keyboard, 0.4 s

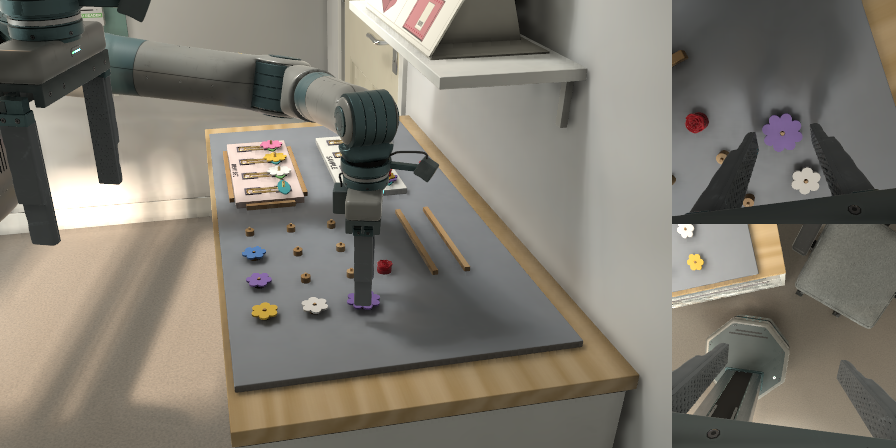R -262 305 643, 0 100 0, -15 0 -99, 128. L 39 563 888, 0 100 0, -9 0 -100, 62. Base. Camera 616, 0 46 89, 100 1 0

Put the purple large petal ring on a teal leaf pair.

L> f6 w1
